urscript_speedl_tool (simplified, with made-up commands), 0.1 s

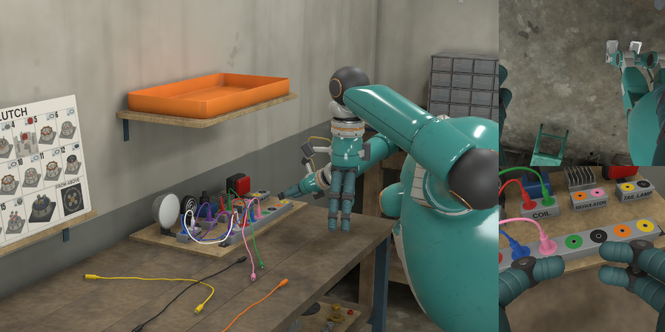R 114 641 2023, -63 49 61, 69 -1 73, 27, tips 0 -23 129, 12 22 130, -12 21 130. L 177 426 1243, 0 100 0, 26 0 96, 126, tips 0 75 145, 12 -74 147, -12 -74 147. Base. Camera 752, 0 26 96, 100 0 0

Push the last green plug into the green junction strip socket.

right: speedl(in_tool([-0.086, -0.164, -0.095, -0.52, -0.73, 0.43]), a=5)
right: rq_move(200)
right: set_thumb([0.000, 0.000, 0.000])
right: set_index([0.000, 0.000, 0.000])
right: set_middle([0.000, 0.000, 0.000])
left: speedl(in_tool([0.000, 0.000, 0.000, 0.00, 0.00, 0.00]), a=5)
left: rq_move(0)
left: set_thumb([0.000, 0.000, 0.000])
left: set_index([0.000, 0.000, 0.000])
left: set_middle([0.000, 0.000, 0.000])
set_base([0.000, 0.000, 0.00])
